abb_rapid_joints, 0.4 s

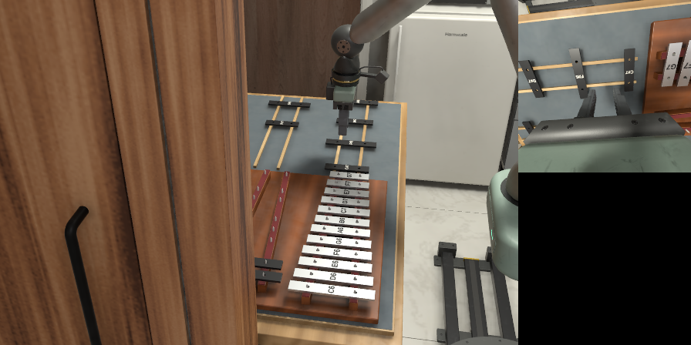R joints 28 23 16 110 -8 48 -9, 497 -124 964, 0 0 -100, -3 100 0, 32. Torso joints 515. Base. Camera 354 1282 1714, 21 -82 -53, -97 -23 -3
MoveAbsJ [28.3,23.3,16.0,109.6,-8.4,48.2,-9.5], vmax, fine, tool0;
g_MoveTo 31.6;
Set_torso [515.0];
Set_base [0.0,0.0,0.0];

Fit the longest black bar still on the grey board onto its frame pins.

MoveAbsJ [33.4,27.6,13.5,110.3,-9.4,43.1,-16.1], vmax, fine, tool0;
Set_base [0.0,-0.2,0.0];
